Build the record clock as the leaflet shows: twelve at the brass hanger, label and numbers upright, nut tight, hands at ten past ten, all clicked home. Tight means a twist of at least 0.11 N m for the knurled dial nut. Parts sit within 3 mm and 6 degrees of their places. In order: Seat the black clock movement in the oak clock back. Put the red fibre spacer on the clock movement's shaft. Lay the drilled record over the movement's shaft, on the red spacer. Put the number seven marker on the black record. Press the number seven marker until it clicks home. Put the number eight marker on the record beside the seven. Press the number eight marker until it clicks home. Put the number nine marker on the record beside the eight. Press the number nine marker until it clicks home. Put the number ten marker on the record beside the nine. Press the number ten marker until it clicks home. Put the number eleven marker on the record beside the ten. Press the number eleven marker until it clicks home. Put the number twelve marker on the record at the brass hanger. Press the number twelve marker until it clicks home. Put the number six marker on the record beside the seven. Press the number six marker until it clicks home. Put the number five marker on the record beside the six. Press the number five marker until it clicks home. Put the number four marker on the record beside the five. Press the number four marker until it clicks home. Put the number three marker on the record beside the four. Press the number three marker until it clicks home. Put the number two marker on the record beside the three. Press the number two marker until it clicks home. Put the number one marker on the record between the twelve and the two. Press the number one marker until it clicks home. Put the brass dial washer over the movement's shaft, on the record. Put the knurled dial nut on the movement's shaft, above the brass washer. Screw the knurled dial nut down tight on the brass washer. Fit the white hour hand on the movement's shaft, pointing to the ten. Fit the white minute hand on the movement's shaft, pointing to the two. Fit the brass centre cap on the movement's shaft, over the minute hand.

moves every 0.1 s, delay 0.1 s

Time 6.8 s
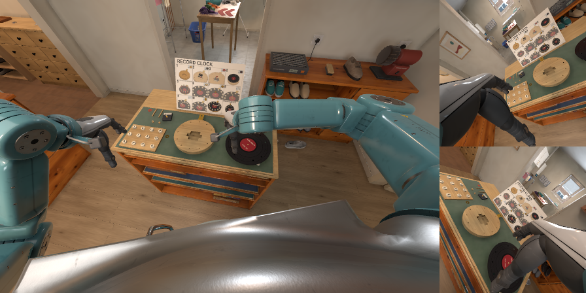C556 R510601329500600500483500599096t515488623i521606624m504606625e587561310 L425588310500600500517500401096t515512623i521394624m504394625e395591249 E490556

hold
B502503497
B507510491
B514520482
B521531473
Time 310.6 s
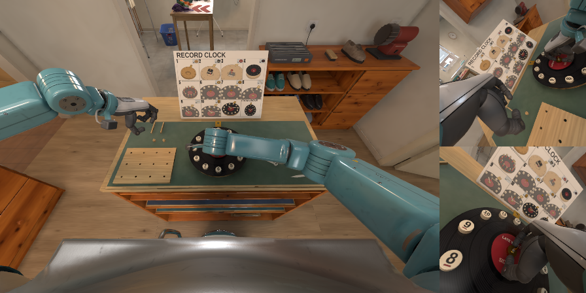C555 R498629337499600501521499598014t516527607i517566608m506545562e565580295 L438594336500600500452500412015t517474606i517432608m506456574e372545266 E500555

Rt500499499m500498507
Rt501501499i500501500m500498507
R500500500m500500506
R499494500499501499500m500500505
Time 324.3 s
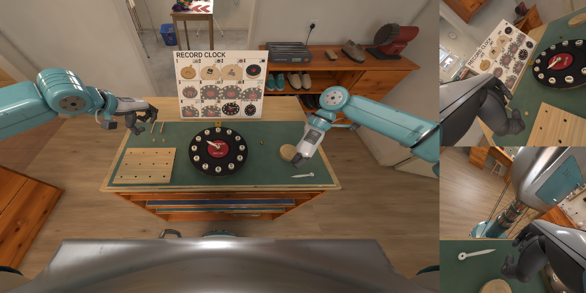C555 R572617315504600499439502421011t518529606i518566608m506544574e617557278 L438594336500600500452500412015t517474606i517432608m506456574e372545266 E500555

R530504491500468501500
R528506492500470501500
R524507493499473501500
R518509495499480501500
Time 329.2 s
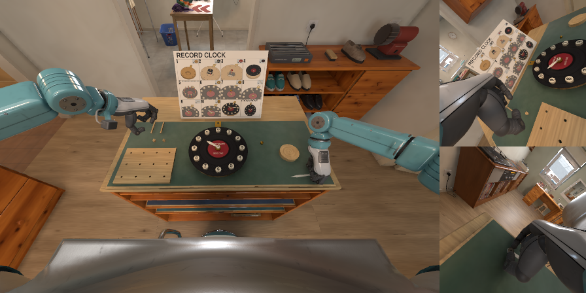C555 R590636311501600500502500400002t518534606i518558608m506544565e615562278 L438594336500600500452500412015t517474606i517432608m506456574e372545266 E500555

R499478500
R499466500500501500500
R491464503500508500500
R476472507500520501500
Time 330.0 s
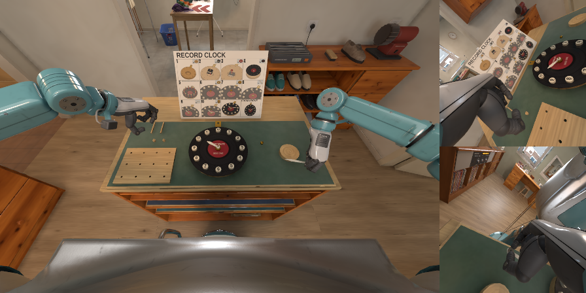C555 R577618315501600500465501406002t518534606i518558608m506544565e615558279 L438594336500600500452500412015t517474606i517432608m506456574e373545266 E500555

R462499512501533501500
R462499512501533500500
R462500511500532501500
R462500511500532501500
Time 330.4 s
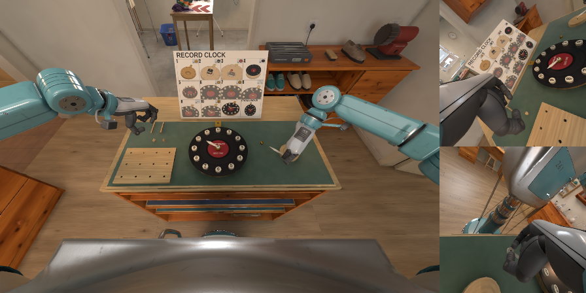C555 R561617319501600500426501433002t518534606i518558608m506544565e614560281 L438594336500600500452500412015t517474606i517432608m506456574e372545266 E500555

R462500512501533501500
R462499512501533501500
R462500512501533501500e498501502
R462500511501533500500
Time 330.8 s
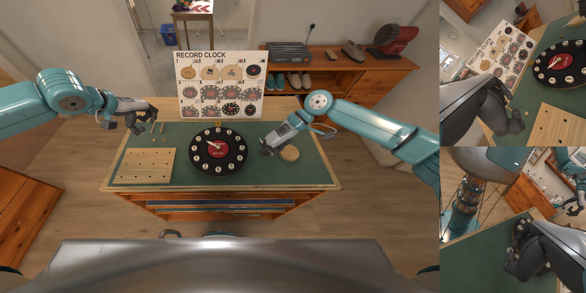C555 R545617324501600500403501475002t518534606i518558608m506544565e613562281 L438593336500600500452500412015t517474606i517432608m506456574e372545266 E500555

R462499511501533500500
R462499511501533500500
R462500512501532500500
R462500512501532501500
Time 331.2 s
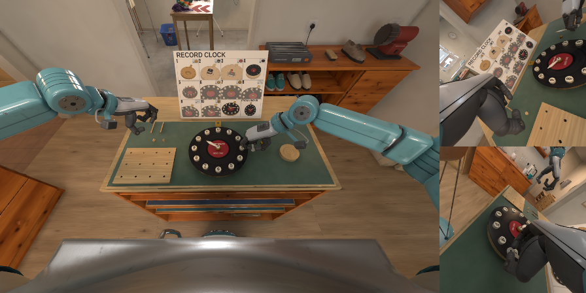C555 R529616329501600499403502522002t518534606i518558608m506544565e609563284 L438593336500600500452500412015t517474606i517432608m506456574e372545266 E500555

R461500512502533501500
R461500511502533500500
R462500511502532500500
R464503512501531500500
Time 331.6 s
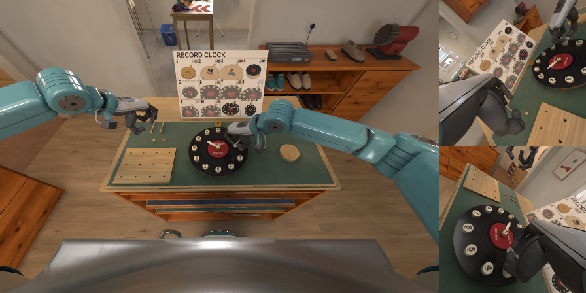C555 R513616334501600499423501564002t518534606i518558608m506544565e598568290 L438593336500600500452500412015t517474606i517432608m506456574e372545266 E500555

R469506510501527500500
R477510507501520499500
R487511504502512499500
R495510502
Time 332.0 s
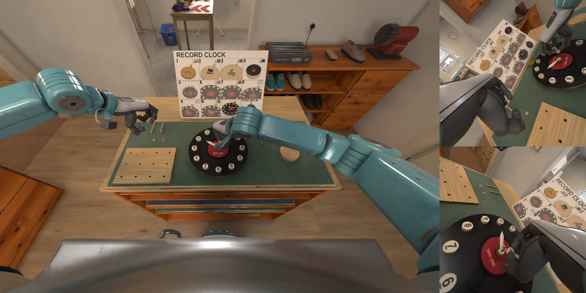C555 R500618338500600499453501588002t518534606i518558608m506544565e582575294 L438593336500600500452500412015t517474606i517432608m506456574e373545266 E500555

R499507500501501500500
R500503500
R500501500
hold
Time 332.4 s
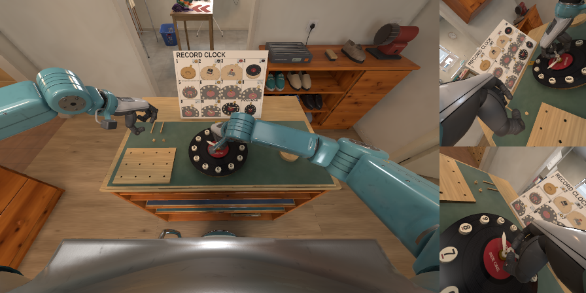C555 R499621338500600500457500590002t518534606i518558608m506544565e579577294 L438593336500600500452500412015t517474606i517432608m506456574e372545266 E500555

hold
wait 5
R500501500497500499500
R500501501494500499500
R499502501493501499500
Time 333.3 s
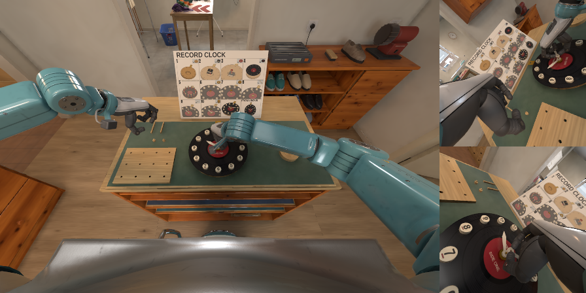C555 R499622338501600499457501590002t518534606i518558608m506544565e579577294 L438593336500600500452500412015t517474606i517432608m506456574e372545266 E500555

R499502500494501499500
R500503500496500499500
R501504500
R500503500
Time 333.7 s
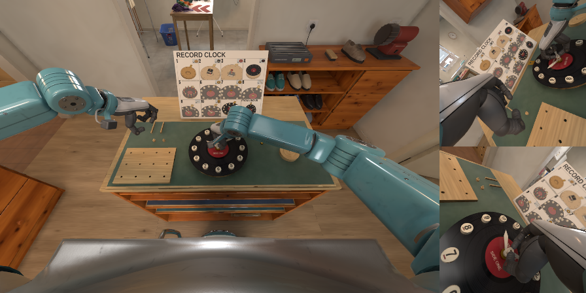C555 R499622338502600490458510590002t518534606i518558608m506544565e577576295 L438593336500600500452500412015t517474606i517432608m506456574e372545266 E500555

hold
hold
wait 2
R500503500t500506498i501494498m500501499
R500506500t501507497i502493497
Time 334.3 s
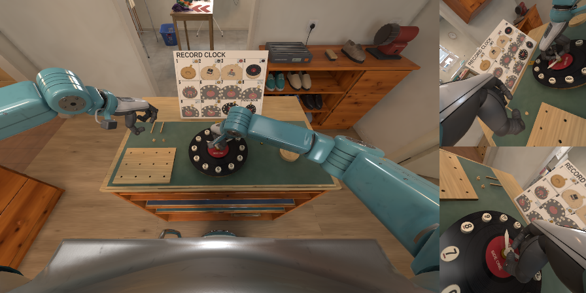C555 R499623338502599490458510590002t518534606i518558608m506544565e577576295 L438593336500600500452500412015t517474606i517432608m506456574e372545266 E500555

R500507500m500501498
R500507500t501508496i501492496
R500509500
R500511500
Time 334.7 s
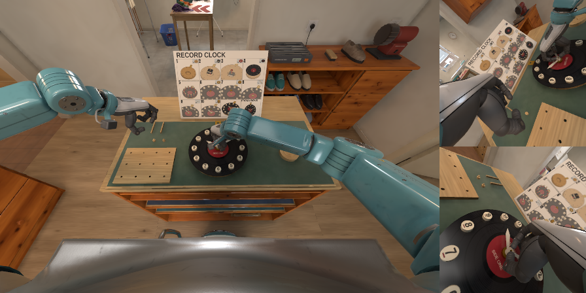C555 R498625338502600491458509590003t518534606i519558608m506545563e577577295 L438593336500600500452500412015t517474606i517432608m506456574e372545266 E500555

R501511500
hold
R501505500
R501502500
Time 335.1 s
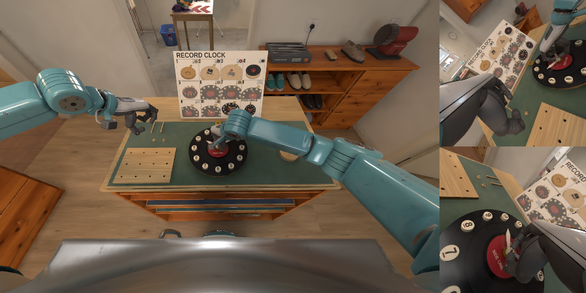C555 R498625339502600491457509590003t517533606i518558607m506545563e577577295 L438593336500600500452500412015t517474606i517432608m506456574e372546266 E500555

R500501500
hold
hold
hold
R501501500t501506497i501494497
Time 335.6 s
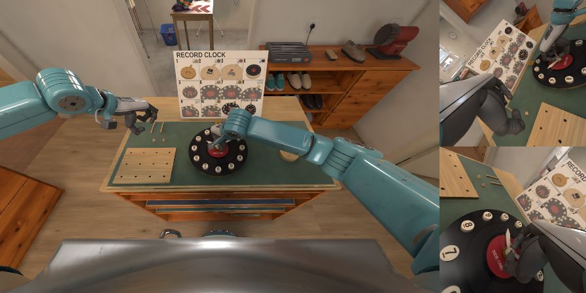C555 R499625338502599490458510590003t517534606i518558608m506545563e577577294 L438593336500600500452500412015t517474606i517432608m506456574e372545266 E500555

R501500500t500502499i500498499
Rt500499500i500501500
R500498500t500498500
R500491500t500497501i500502500e501493503
R501484500t500497500i500503500e503490505
R511481502501498500500t500495500i499507500m500499505
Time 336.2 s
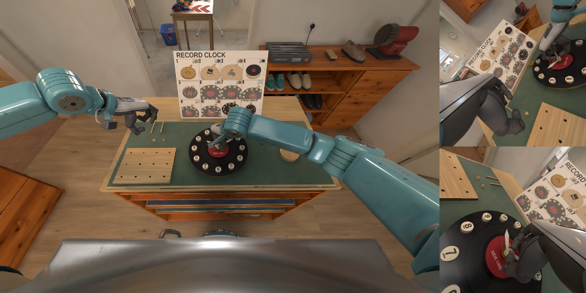C555 R499623338502600490458510590006t517531607i518559608m506545563e577576295 L438594336500600500452500412015t517474606i517432608m506456574e372546266 E500555

R524482505501495500500t500498500m500498507
R538487509502492501500t500499500m500498508
R547494511502490501500m500500506
R551499512502489501500
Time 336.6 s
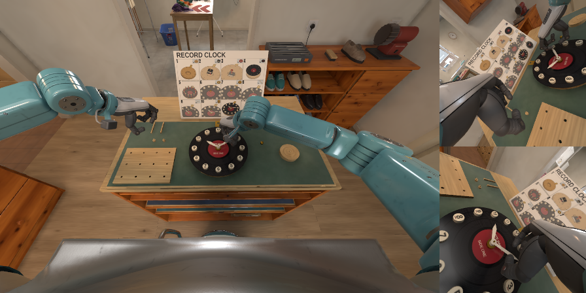C555 R511616341503600493450507586011t517528607i517566608m506543571e586572294 L438594336500600500452500412015t517474606i517432608m506456574e372545266 E500555

R552500512503489502500m500501502
R553501512503489502500
R552502511503489501500m500500501
R547505511502490501500e526487484
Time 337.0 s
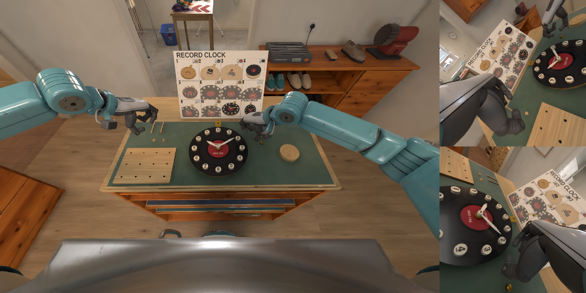C555 R532616346501600498437503577012t517528607i517566608m506544574e604568286 L438593336500600500452500412015t517474606i517432608m506456574e372545266 E500555

R540508510502492501500
R528510507502495500500
R516511503501497500500
R506507501500498500500
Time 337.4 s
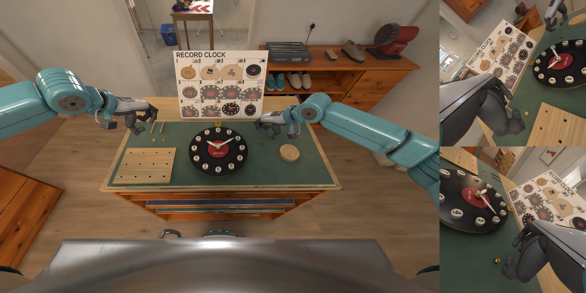C555 R547620349500600501429500570011t517528607i517566608m507544574e612564280 L438593336500600500452500412015t517474606i517432608m506456574e372545266 E500555

hold
hold
hold
hold
R500509500
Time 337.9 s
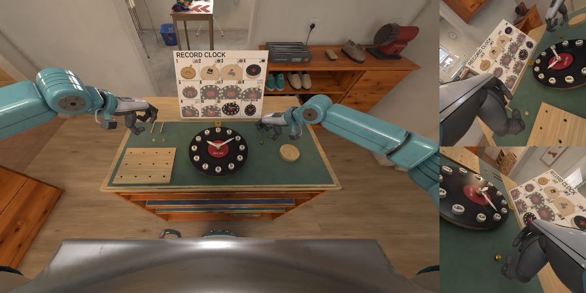C555 R548621350500600500428500570011t517528607i517566608m507544574e613564280 L438593336500600500452500412015t517474606i517432608m506456574e372545266 E500555

R500518501
R500524501
R500525501
R500522500
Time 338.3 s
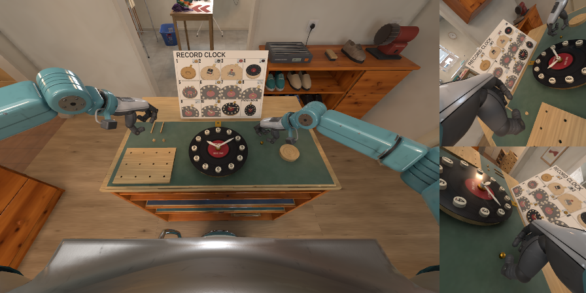C555 R548628350500600500428500569011t517528607i517566608m507544574e611567279 L438593336500600500452500412015t517474606i517432608m506456574e372545266 E500555

R500516500
R500512500
R500509500
R500505500
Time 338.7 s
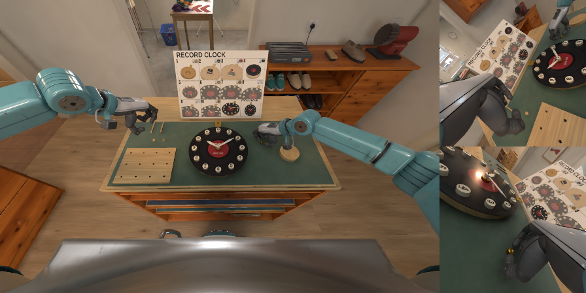C555 R548635350500600500428500570011t517528607i517566608m507544574e609570279 L438593336500600500452500412015t517474606i517432608m506456574e372545266 E500555

hold
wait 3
Rt501505500i501495500
hold
Rt500504500i500495500
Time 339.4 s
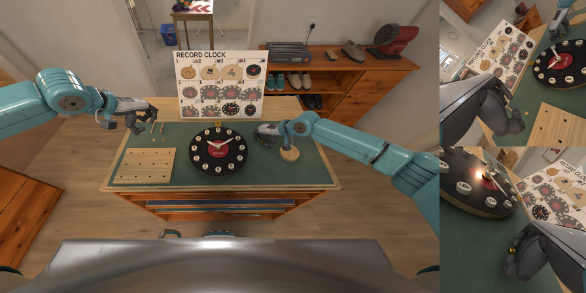C555 R548636350500600500428500570008t518531607i518563608m507544574e609571279 L438593336500600500452500412015t517474606i517432608m506456574e372545266 E500555

Ri501495500
Rt500501500i501495500
Rt500502500i501494500
Rt500499499i500499499
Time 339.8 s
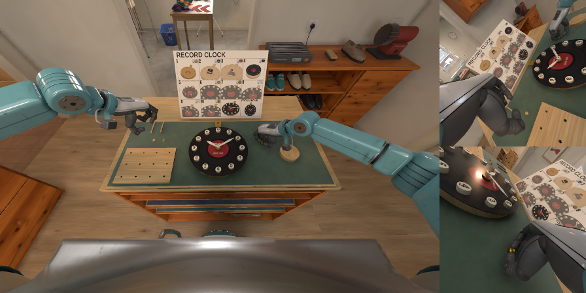C555 R548636350500600500428500570003t518533607i519558609m507544574e609571279 L438593336500600500452500412015t517474606i517432608m506456574e372545266 E500555

Rt500502498i500498497m500500498
Ri500497497m500500497
Rt501505498i501496498m500500497
Rm500500497
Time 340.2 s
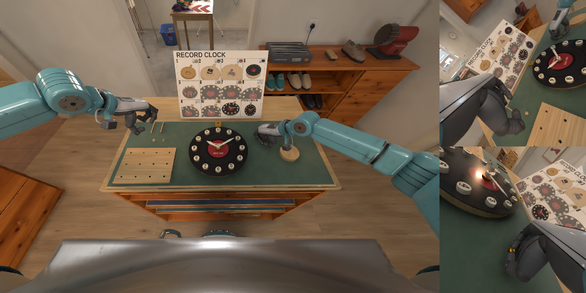C555 R548636350500600500428500570002t518534606i518558607m507544572e609571279 L438593336500600500452500412015t517474606i517432608m506456574e372545266 E500555

Rm500500497
Rm500500497
R500499500i500495498m500500497
R500496500
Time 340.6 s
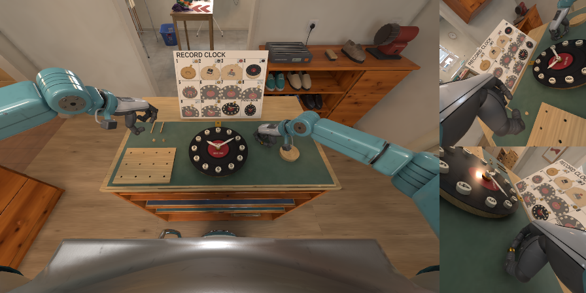C555 R548636350500600500428500570002t518534606i519558608m507544568e609571279 L438593336500600500452500412015t517474606i517432608m506456574e372545266 E500555

R500491500m500500497
R500487500
R499478500m500500497
R496466499
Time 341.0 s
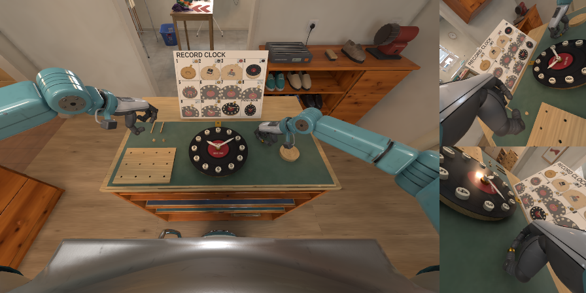C555 R548632350500600500428500570001t518534606i518557608m507544565e610570279 L438593336500600500452500412015t517474606i517432608m506456574e372545266 E500555

R485465496
R466473492m500501499e492493512
R451484489
R446491488
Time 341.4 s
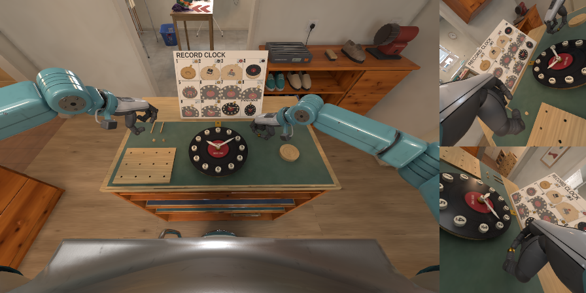C555 R538619348500600501428500570002t518534606i518557608m507544563e610566282 L438593336500600500452500412015t517474606i517432608m506456574e372546266 E500555

R445495487
R445496487
R446499487
R448501488
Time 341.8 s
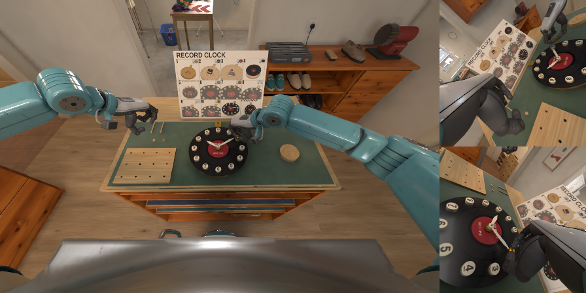C555 R515617342500600500428500570002t518534606i518557608m507545563e598569289 L438594336500600500452500412015t517474606i517432608m506456574e372545266 E500555

R457505490e468507512
R470509493
R483510496
R493510498
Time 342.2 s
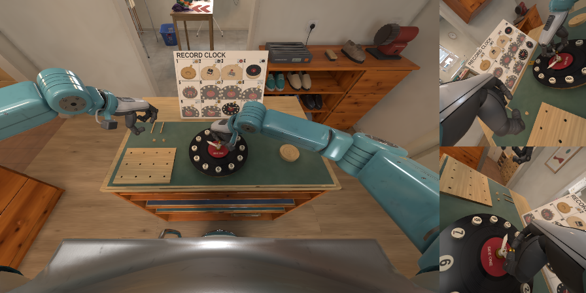C555 R499620338500600500428500570002t518534606i518557608m507545563e585573294 L438594336500600500452500412015t517474606i517432608m506456574e373545266 E500555

R499506500
hold
hold
hold
hold
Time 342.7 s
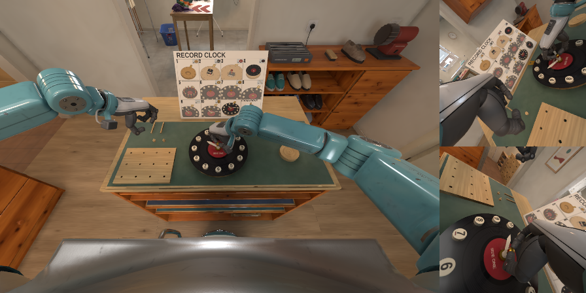C555 R498622338500600500428500570002t518534606i518557608m507545563e583575294 L438594336500600500452500412015t517474606i517432608m506456574e372545266 E500555

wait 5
R500502500502500500500
R500503499503500501500
R500505499
R500505500
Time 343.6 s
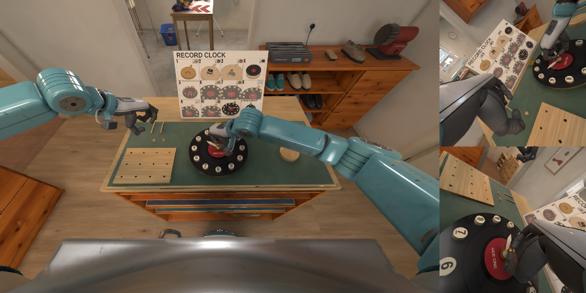C555 R498623338499600503428498570002t518534606i518557608m507545563e584575293 L438594336500600500452500412015t517474606i517432608m506456574e372545266 E500555

hold
Rt499503499
hold
hold
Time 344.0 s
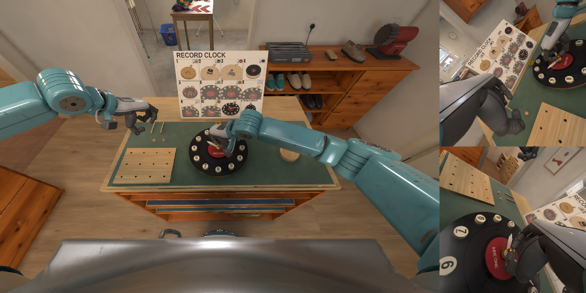C555 R498624338499600503428497570002t518534606i518557608m507545563e584576293 L438594336500600500452500412015t517474606i517432608m506456574e372545266 E500555

hold
R500503500t500505498i501493496m500500501
R501506500t501508496i502490494
R501508500t501509496
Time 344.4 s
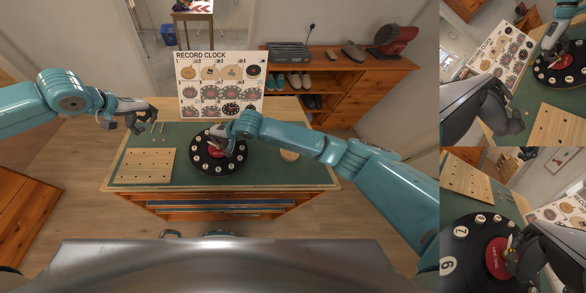C555 R498624338499600503428497570002t517534606i518557607m507545563e584576293 L438594336500600500452500412015t517474606i517432608m506456574e372546266 E500555

R501510500i502490495
Rm500500499
hold
R500504499
